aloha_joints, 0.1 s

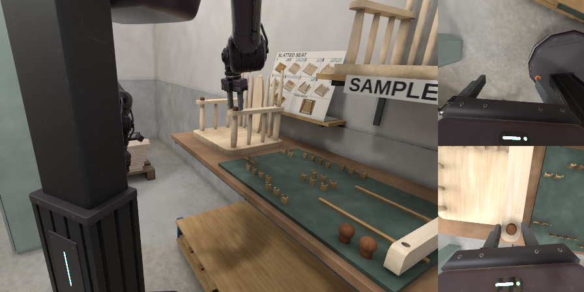R joints 34 -7 -26 61 -15 -86 63, 606 -21 984, 18 -7 -98, -37 -93 0, 44. L joints 44 43 -124 93 -34 -44 119, 187 270 758, -1 23 -97, -29 -93 -21, 110. Torso joints 925. Base. Camera -380 -408 1162, 86 40 -32, 43 -90 3
[0.768, 0.746, -2.160, 1.624, -0.585, -0.775, 2.074, 1.00, 0.589, -0.119, -0.454, 1.060, -0.266, -1.503, 1.097, 0.40, 0.925, 0.000, 0.000, 0.000]

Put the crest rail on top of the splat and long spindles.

[0.768, 0.746, -2.160, 1.623, -0.585, -0.775, 2.074, 1.00, 0.586, -0.119, -0.453, 1.071, -0.267, -1.510, 1.097, 0.40, 0.925, 0.000, 0.000, 0.000]
